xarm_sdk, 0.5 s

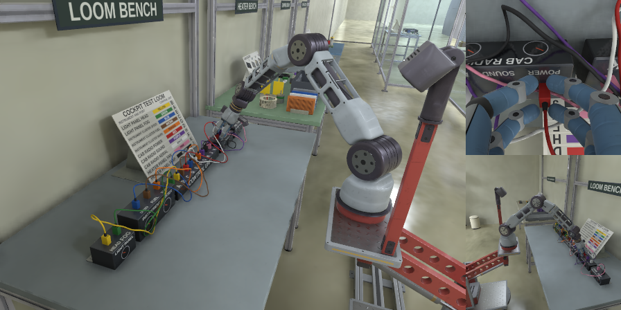R 926 -337 87, 47 0 -88, 0 100 0, 8, tips 18 -13 146, 18 11 146, -18 13 146, -18 -12 146. Base. Camera 420 1015 679, 28 -86 -44, -94 -33 4
arm.set_servo_cartesian([926.1, -336.5, 87.1, 179.8, 28.0, 179.6])
arm.set_gripper_position(55)
arm.move_thumb(18.4, -12.8, 146.4)
arm.move_index(18.4, 11.3, 145.9)
arm.move_middle(-18.4, 12.8, 146.1)
arm.move_ring(-18.4, -12.3, 145.9)
base.move(0.0, 0.0, 0.0)

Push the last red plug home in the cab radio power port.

arm.set_servo_cartesian([925.3, -334.9, 89.2, 179.6, 22.6, 180.0])
arm.set_gripper_position(129)
arm.move_thumb(18.4, -17.1, 146.6)
arm.move_index(18.4, 17.6, 146.7)
arm.move_middle(-18.4, 17.1, 146.5)
arm.move_ring(-18.4, -17.5, 146.7)
